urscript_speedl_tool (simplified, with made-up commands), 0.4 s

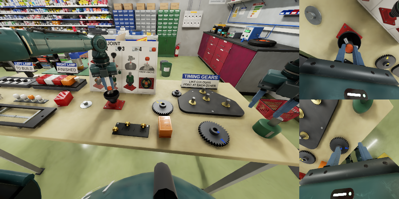R 395 242 246, 1 100 1, 70 0 -72, 55. L -217 286 460, -2 100 1, 96 1 29, 23. Base. Camera 421, 0 63 77, 100 0 0

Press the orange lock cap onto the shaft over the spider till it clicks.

right: speedl(in_tool([0.000, 0.000, 0.000, 0.00, 0.00, 0.00]), a=5)
right: rq_move(129)
left: speedl(in_tool([0.000, 0.000, -0.011, 0.00, 0.00, 0.00]), a=5)
left: rq_move(228)
set_base([0.000, 0.000, 0.000])
